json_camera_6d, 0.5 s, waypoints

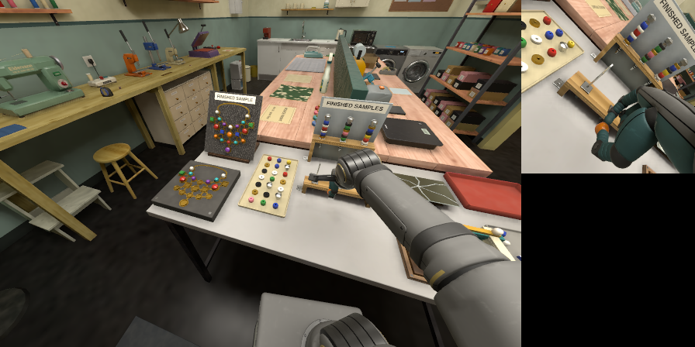R 220 57 545, 0 74 68, 37 -63 68, 5, tips 14 26 91, 16 49 92, 6 37 54. Base. Head 8 42. Camera 528, 0 -74 -68
{"arm": {"position": [0.220, 0.057, 0.545], "rotation": [-0.927, -0.254, 0.276, 0.375, -0.628, 0.682], "gripper": 0.005, "thumb": [0.014, 0.026, 0.091], "index": [0.016, 0.049, 0.092], "middle": [0.006, 0.037, 0.054]}, "base": [0.000, 0.000, 0.000], "head": [0.140, 0.731]}

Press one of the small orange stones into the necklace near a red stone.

{"arm": {"position": [0.220, 0.057, 0.545], "rotation": [-0.927, -0.254, 0.276, 0.375, -0.628, 0.682], "gripper": 0.000, "thumb": [0.015, 0.035, 0.087], "index": [0.017, 0.040, 0.088], "middle": [0.006, 0.037, 0.054]}, "base": [0.005, 0.137, 0.194], "head": [0.140, 0.731]}
